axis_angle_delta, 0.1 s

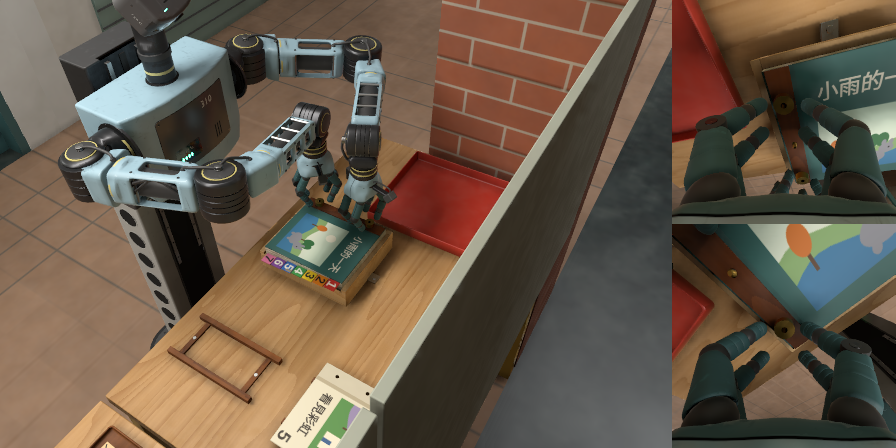R 317 150 95, 0 0 -100, -67 -74 0, 34, tips 19 -25 131, 19 25 131, -19 25 131, -19 -25 131. L 452 141 95, -1 -1 -100, -23 -97 1, 34, tips 19 25 131, 19 -25 131, -19 -25 131, -19 25 131. Base. Camera 955 -671 1048, -41 57 -71, 84 54 -5

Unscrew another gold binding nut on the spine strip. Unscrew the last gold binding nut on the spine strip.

right position: 1.0 0.5 0.0; rotation: 0.00 0.00 -1.00 34.5; gripper: 3.4; thumb: 0.0 0.0 0.0; index: 0.0 0.0 0.0; middle: 0.0 0.0 0.0; ring: 0.0 0.0 0.0
left position: 0.6 1.0 0.0; rotation: 0.00 -0.01 -1.00 34.5; gripper: 3.4; thumb: 0.0 0.0 0.0; index: 0.0 0.0 0.0; middle: 0.0 0.1 0.0; ring: 0.0 0.0 0.0
base: 0.0 0.0 0.0
